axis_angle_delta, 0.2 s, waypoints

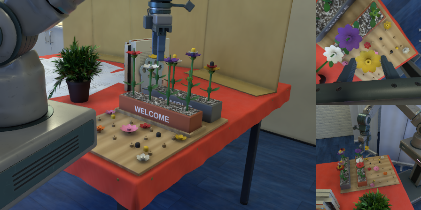R 527 -107 254, 0 1 -100, -79 -61 0, 53. Base. Camera -351 -485 442, 86 37 -34, 40 -91 4

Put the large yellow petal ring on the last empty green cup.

position: 2.2 -4.9 2.4; rotation: -0.02 0.02 1.00 7.0; gripper: 5.0
base: 0.0 0.0 0.0
